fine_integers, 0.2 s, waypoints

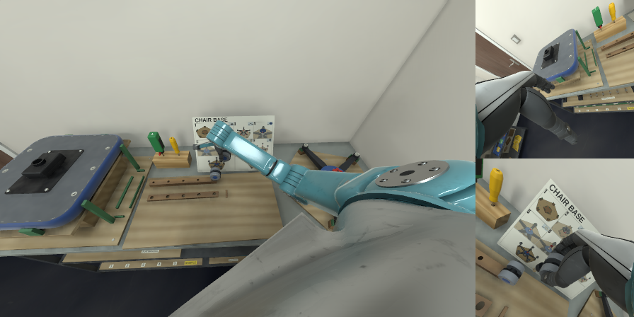R 543 -261 206, 0 -1 -100, 84 -54 0, 40, tips 15 19 124, 21 74 125, 4 75 125. L 366 422 349, 0 0 -100, -100 0 0, 96, tips 15 12 123, 21 -106 124, 4 -106 125. Base. Head -34 48. Camera 95 -44 720, 55 -37 -74, -56 -83 0
54294,-26103,20561,27527,15067,-96,4039,1528,1908,12424,2072,7436,12518,352,7458,12510,36626,42156,34872,22206,-22212,14,9600,1517,1199,12310,2120,-10567,12424,411,-10621,12529,0,0,0,-5946,8381

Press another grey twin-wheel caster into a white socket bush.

49646,-37263,20560,27884,14327,-200,2589,1721,4455,11796,2029,5717,12135,391,6471,12225,36622,42167,34846,22214,-22215,0,9600,1517,1199,12310,2120,-10567,12424,411,-10621,12529,-4,33,1,-5931,8381
